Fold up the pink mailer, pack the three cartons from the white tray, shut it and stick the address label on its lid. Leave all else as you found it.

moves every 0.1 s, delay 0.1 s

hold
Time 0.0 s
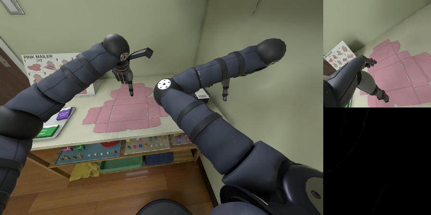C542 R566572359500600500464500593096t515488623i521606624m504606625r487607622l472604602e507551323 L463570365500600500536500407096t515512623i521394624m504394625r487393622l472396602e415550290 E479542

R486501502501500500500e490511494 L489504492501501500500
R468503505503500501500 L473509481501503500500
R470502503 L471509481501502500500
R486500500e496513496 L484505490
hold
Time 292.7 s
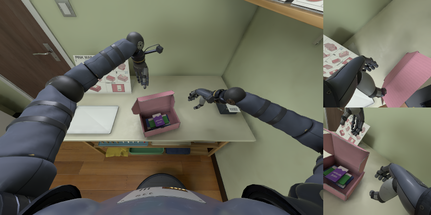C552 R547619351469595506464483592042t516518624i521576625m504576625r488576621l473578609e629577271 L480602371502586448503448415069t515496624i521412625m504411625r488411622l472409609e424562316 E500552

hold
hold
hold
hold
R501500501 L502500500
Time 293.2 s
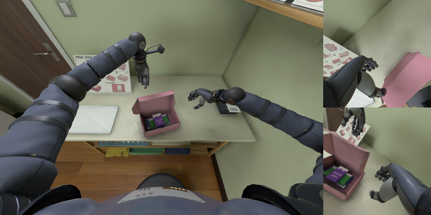C552 R547619351469595506464483592042t516518624i521576625m504576625r488576621l473578609e629577271 L480603372501586449503449414069t515496624i521412625m504411625r488411622l472409609e426561317 E500552

R501499501
hold
hold
hold
Rt499505500i500496500m500495500r500495500l500496500 L488495488506504496500t500491500i500507500m500507500r500506500l500507501
L476491474513508493500t500486500i500513500m500512500r500512500l500513501
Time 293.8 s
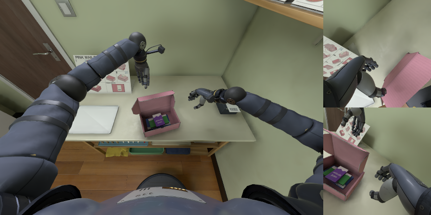C552 R547619351469595506464483592042t516518624i521576625m504576625r488576621l473578609e629577271 L481603372501586449503449414069t515496624i521412625m504411625r488411622l472409609e426561317 E500552

Rt500504500i500496500m500495500r500495500l500496500 L468489465517509492500t500487500i500512500m500512500r500512500l500512500e431509468
Rt500501500i500501500m501500500l500497500 L465488461519510491500t500497500i500501500m500501500r500506500l500504499e431507459
R500500499t501507499i500497500m500498500 L464488459520512490500t500492500i500503500m500501500r500504500l500502500e431507448
Rt500501500i500499500m500499500e501496501 L466489459520512490500t500502500i500501500
R500501499501496499500t501508498i500495499m500497499l500499500 L472493461517513493500t500496500i500504500m500503500r500505500l500504500
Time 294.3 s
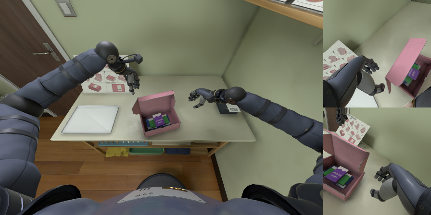C552 R548619351469595506464483592032t515525624i521572625m504571625r488570621l472573609e630577271 L465597356509597478481480404045t515482624i521423625m504421625r488423622l472422609e392566298 E500552

R497502497504489496500t500499500i500500501m500499500 L483501467513514497500t500499500r500503500l500502500
R496504495506483494500t500497501i500500501 L494510474509515501500t500496500i500505500m500505500r500504500l500504500
R495505495506479493500 L502516480507515504500t500496500i500505500r500503500
R495506495507477492500m500501500 L506519482506515505500m500505500
R495506494507476492500 L507519482505515506500m500501500
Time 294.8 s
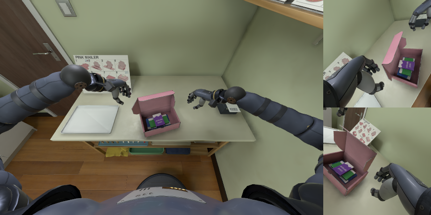C552 R546620350476597506442480579029t515525624i521570626m504569625r488570621l472572609e630575272 L457599340510600499456504410034t515478624i521429625m504427625r488429622l472427609e375567276 E500552

R495505493507476492500 L506519481505515506500t500489498i500506499m500503499
R494506493508476492500 L506520481506515506500t500498500i500501500m500501500
R494506494508477493500 L506520481506515506500t500493499i500503500m500503500
R494507495507478493500 L507520482506515506500t499505501i500497501m500501501
R494507496506480493500 L507519484506515505500
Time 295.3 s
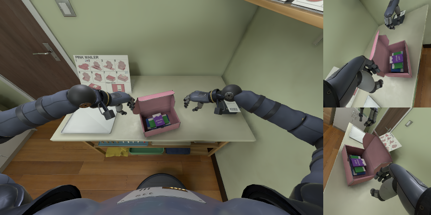C552 R543624346486598512411482543030t515524625i521570626m504570625r488570621l472572609e627576276 L460610330499600509432506427024t515471624i521434625m504430625r488430622l472428609e373569271 E500552

R493508496506482494500 L507520486505514505500
R491511496507481494500 L510525490505513505500
R485518495508476493500 L515534494505515506500
R480524497509474493500 L519541500506515506500
R477529500508477495500 L522545506505514505500
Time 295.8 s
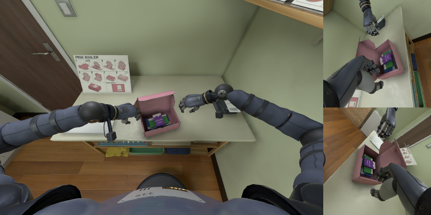C552 R538630344492597521400491503030t515524625i521570626m504570625r488570621l472572609e622580282 L466624324493597521414505450029t515475624i521431626m504431626r488430622l472428609e374575271 E500552

R479531502507483497500t500503499i500497499r500498500l500498500 L520544509504512504500t500499500i500501500m500502500r500502500l500502500e519522516
R485531503505489499500t500507499i500495499m500499500 L513540508503508503500e515517511
R492531503503494499500t500502500i500498500m501500500 L506536506502504502500
R496531504t500505499i500497500m500498500e489511504 L502533505
R498525503t500503500i500496500m500495500r500496500l500495500 L499526504t500495500i500507500m500506500r500505500l500506500
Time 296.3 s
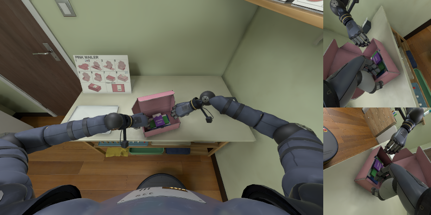C552 R529647345490595529404498473024t515529624i521566625m504569625r488568621l472570609e612588287 L474647328490595529406500467027t515474624i521432626m504433626r488432622l472430610e383586277 E500552

R499513502i500495500 L499513502
Ri500496500m500495500r500495500l500494500 Lt500496500i500507499m500506499r500505500l501506500
Rt499502500i500496500m500495500r500495500l500494500 L500499499t500496500i500507499m500506499r500505500l501506500
Ri500495500m500495500r500495500l500494500 Lt500496500i500506500m500505500r500505500l500506500
Rt500503500i500495500m500495500r500495500l500494500 Lt500496500m500504500r500506500l500506500
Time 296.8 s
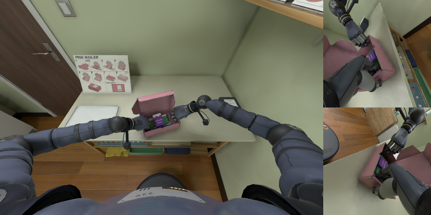C552 R528654347490595529404498473014t515532624i521560625m504562625r488562621l472563610e610591288 L474654329490595529406501467013t515469624i521441625m504440625r488439622l473438610e384589277 E500552

Ri500501500m500495500r500495500l500494500 Lt500496500i501500500m499500500r500506500l500506500
Rt500503501i500501500m500499500r499500500l500494500 Li500499499m500499500r500503500l500505500
Rt500503501m500501500r500501500 Lt501493498i500506498m500503499r500503499l500504499
Rt500504500 Lt502485495i499510497m501505498r500505498
Rt500506500 Lt502479492i499513496m500507498
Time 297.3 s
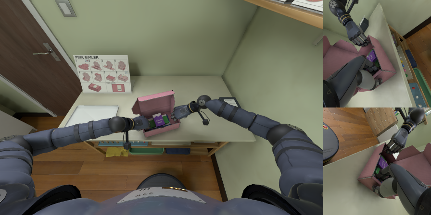C552 R528653346490595529404498473009t515535625i521559626m504559626r487560622l472554610e610591288 L474654329490595529406501467007t515465625i521443625m504442625r487443623l472447609e384589277 E500552

Rt500505499i500496499m500497499r500498499l500502500 Lt502480492r501505498
Rt501512496i499492498m500495498r500497499 Lt502479492i499512496m500506498l500501500
Rt502519492i499488496m500493497r500496498 Lm501506497r501505498
Rt502521491i499488495m500493497
Rt502522491i499487495m500492497l500499500
